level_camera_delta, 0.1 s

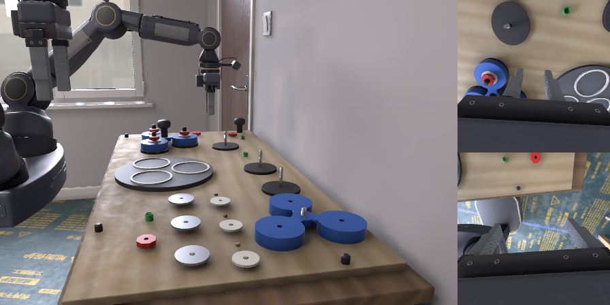R -273 62 599, 0 100 0, 19 0 -98, 110. L -60 198 1226, -1 100 0, 19 0 -98, 35. Base. Camera 358, 0 27 96, 100 0 0

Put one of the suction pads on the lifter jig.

R500500500 L526520539500500500500 B500500500
